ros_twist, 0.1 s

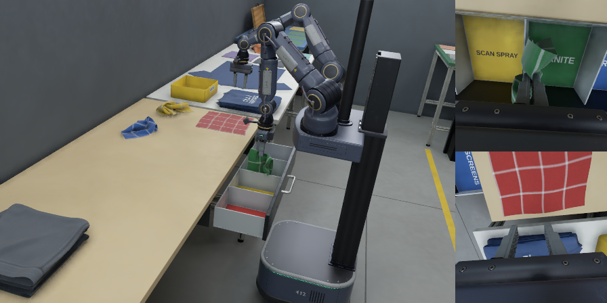R 530 -245 982, 0 -1 -100, 100 1 0, 41. L 297 132 796, 0 2 -100, 2 -100 -2, 3. Base. Camera -50 1929 1633, 25 -87 -42, -95 -31 8

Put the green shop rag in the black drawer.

right_twist: {linear: {x: 0.000, y: 0.000, z: 0.000}, angular: {x: 0.00, y: 0.00, z: 0.00}}
right_gripper: {position: 0.041}
left_twist: {linear: {x: 0.006, y: -0.011, z: -0.103}, angular: {x: 0.00, y: 0.00, z: 0.00}}
left_gripper: {position: 0.000}
cmd_vel: {linear: {x: 0.000, y: 0.000}, angular: {z: 0.00}}
